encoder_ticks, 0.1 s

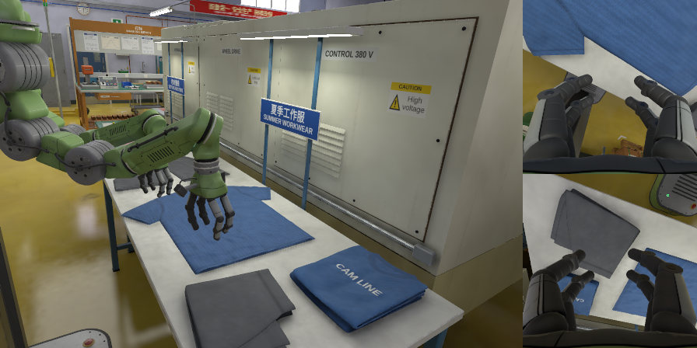R joints 40 5 57 56 117 153 -32, 454 -503 260, 5 -2 -100, -33 94 -4, 61, tips 18 -43 147, 18 34 147, -18 34 147, -18 -33 147. L joints -32 -9 55 65 124 143 -84, 435 -28 184, 0 -1 -100, 50 -87 0, 60, tips 18 42 147, 18 -33 147, -18 -33 147, -18 33 147. Torso joints 833. Base. Camera 166 -1199 667, 50 80 -33, 86 -51 5
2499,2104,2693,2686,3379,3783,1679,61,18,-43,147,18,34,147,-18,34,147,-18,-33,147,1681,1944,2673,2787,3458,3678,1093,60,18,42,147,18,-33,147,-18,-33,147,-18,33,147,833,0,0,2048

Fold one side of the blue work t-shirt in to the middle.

2479,2079,2688,2704,3400,3761,1646,46,18,-33,147,18,28,147,-18,28,147,-18,-27,147,1698,1917,2666,2825,3451,3686,1165,45,18,32,147,18,-28,147,-18,-28,147,-18,28,147,833,0,0,2048
